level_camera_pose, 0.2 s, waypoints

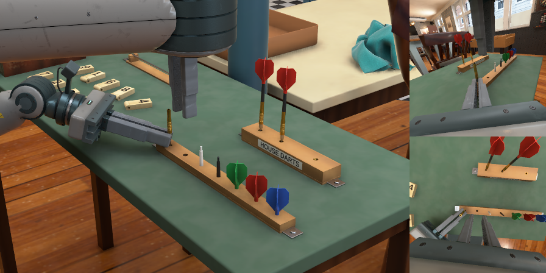R -45 470 1081, 0 100 0, 53 0 -85, 24. L -85 551 1126, 95 26 -16, -16 -1 -99, 6. Base. Camera 1432, -1 44 90, 100 2 0
R489617520500600500553500415024 L479638531595526484484499401006 B500500500

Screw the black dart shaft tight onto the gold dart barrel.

R493618514500600500570500429024 L479638532595526484484499401000
